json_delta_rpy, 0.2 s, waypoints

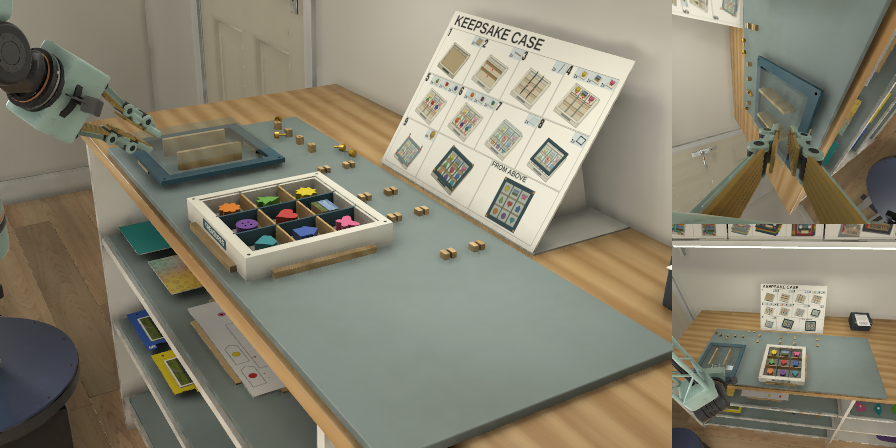R 5 -541 89, 81 -12 -58, -51 36 -78, 15. Base. Camera -1113 -1340 546, 84 33 -43, 37 -93 0

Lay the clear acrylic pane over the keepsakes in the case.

{"arm": {"position": {"x": -12.5, "y": 6.4, "z": -12.1}, "rotation": {"roll": -8.8, "pitch": -9.2, "yaw": -5.8}}}
